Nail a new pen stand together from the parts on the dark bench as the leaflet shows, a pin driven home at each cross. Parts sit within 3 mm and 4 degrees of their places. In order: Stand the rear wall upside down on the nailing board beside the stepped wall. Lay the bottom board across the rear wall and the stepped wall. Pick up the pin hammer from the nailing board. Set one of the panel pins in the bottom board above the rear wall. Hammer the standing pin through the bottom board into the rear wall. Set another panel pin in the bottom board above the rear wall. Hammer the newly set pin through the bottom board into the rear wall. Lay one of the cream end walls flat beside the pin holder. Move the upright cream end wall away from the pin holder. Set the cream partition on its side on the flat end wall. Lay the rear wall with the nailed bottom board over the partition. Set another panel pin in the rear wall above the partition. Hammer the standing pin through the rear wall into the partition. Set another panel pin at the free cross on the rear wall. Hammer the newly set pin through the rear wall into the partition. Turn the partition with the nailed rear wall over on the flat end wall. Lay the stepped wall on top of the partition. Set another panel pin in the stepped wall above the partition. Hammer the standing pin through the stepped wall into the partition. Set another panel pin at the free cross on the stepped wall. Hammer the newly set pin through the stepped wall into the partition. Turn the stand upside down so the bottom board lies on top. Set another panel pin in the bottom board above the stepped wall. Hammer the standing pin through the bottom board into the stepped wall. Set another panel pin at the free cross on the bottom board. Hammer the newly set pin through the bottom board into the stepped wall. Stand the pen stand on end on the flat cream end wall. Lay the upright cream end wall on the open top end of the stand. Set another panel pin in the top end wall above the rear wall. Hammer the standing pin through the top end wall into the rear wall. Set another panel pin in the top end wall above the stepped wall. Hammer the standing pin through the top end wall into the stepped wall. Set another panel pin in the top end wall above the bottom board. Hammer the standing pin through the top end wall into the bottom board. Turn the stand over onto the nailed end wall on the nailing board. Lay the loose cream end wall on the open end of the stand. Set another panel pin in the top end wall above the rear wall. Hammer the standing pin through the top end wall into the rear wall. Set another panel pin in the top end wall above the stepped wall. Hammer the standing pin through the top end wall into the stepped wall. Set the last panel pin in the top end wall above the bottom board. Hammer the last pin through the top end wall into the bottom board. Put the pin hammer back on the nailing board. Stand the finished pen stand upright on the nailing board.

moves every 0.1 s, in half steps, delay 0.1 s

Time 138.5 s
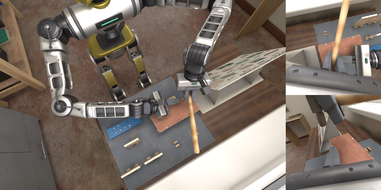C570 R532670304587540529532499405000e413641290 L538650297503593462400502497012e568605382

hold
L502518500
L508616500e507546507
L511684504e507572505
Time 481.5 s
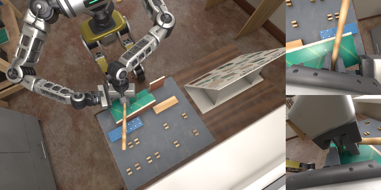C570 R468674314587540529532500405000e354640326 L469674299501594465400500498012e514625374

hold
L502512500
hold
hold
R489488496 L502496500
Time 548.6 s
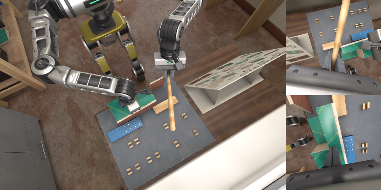C570 R477673298500600500548500412001e407613316 L518643315503593465400502498012e545610398

R456470464506510470500
R441476449510514457500
R428478439510516449500
R426478437512516447500
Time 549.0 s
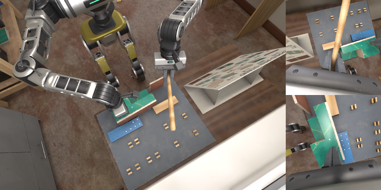C570 R469665291521598503541495409001e389613313 L518643316503593465400502498012e545610398

R428480439511518445500
R435486440511518443500
R447502451512518440500
R464518462512520438500e430548537
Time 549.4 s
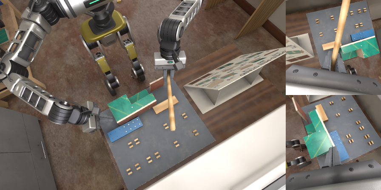C570 R454661278558581505525488404001e363620317 L517643316503593465400502498012e545610398

R478530472512520438500 L500500500
R483534477512520438500
R485540478512520440500
R485540478510520441500
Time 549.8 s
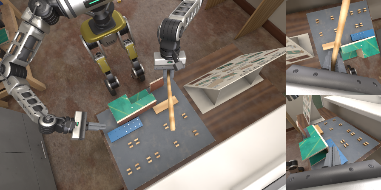C570 R448666271588547501506491401001e352632324 L517643316503593465400502498012e545610398

R488546480509518445500
R491556484509516453500
R500564492505510473500
R510564500502504489500
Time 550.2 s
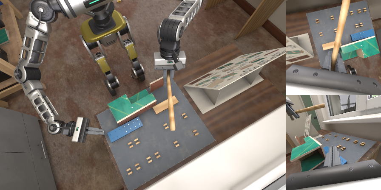C570 R444677266599510490490499401001e355650332 L517643316503593465400502498012e545610398

R513556503500500498500
R511548502
R506528501
hold
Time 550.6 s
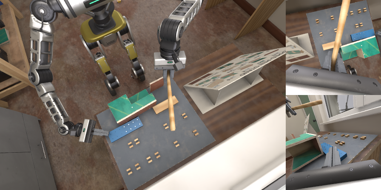C570 R446689266599505488488500401001e364657333 L517643316503593465400502498012e545610398

hold
hold
R498506500
R496512499
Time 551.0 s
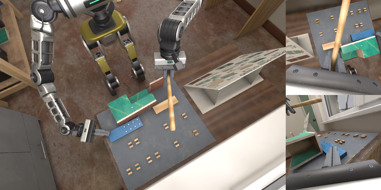C570 R447690266599506488488500401001e365658333 L517643316503593465400502498012e545610398

hold
R500502500
R502504502
R500508500
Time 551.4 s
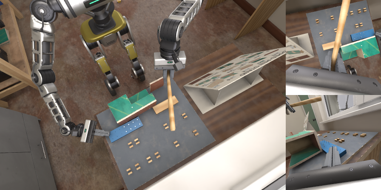C570 R446692266599506488488500401001e366658333 L517643316503593465400502498012e545610398

R500510500
R500508500
hold
hold
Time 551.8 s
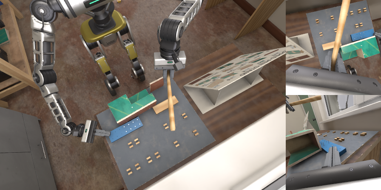C570 R446693266599506488488500401001e367659333 L517643316503593465400502498012e545610398

hold
R500504500500500500510
R500504500500500500508
hold
R500502500
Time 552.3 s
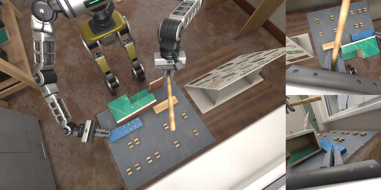C570 R446693266599505488488500401008e368659333 L517643316503593465400502498012e545610398

hold
hold
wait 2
R492500502
R480498502
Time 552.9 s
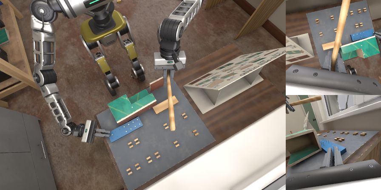C570 R446693266599505488488500401008e367659333 L517643316503593465400502498012e545610398

R474494501501498506504
R476490501501492516500
R482488500500484529500
R487490497500478541500
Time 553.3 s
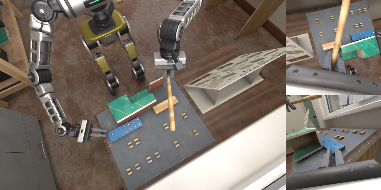C570 R441692267599513492492500400012e363656332 L517643316503593465400502498012e545610398

R489492496500478543500
R489494496501482536500
R491496498501490524500
R498498498500496512500
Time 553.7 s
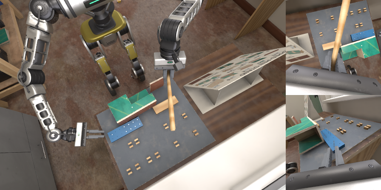C570 R439691266591540506507500400012e362646326 L517643316503593465400502498012e545610398

hold
hold
hold
R504496501500508512500
R510492500504516528500
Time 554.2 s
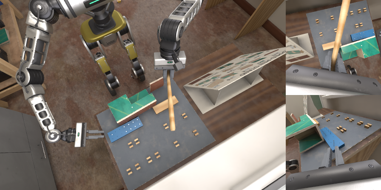C570 R439691266590543507507500400012e362644325 L517643316503593465400502498012e545610398

R513486502504524540500
R515486503506530548500
R517494505506534552500
R517502503506532550500
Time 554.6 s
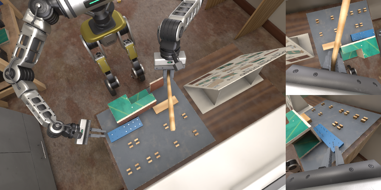C570 R442688266575565495491503400012e356634323 L517643316503593465400502498012e545610398

R515506501504528542500e536452474
R510506498504520530500e535468481
R504504499503512516500e520482490
R500504500501504506500
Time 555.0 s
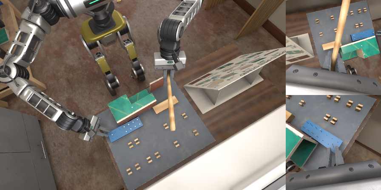C570 R445689267551585485471500404012e362624318 L518643316503593465400502498012e545610398

hold
hold
R508512498
R516522497500498498500
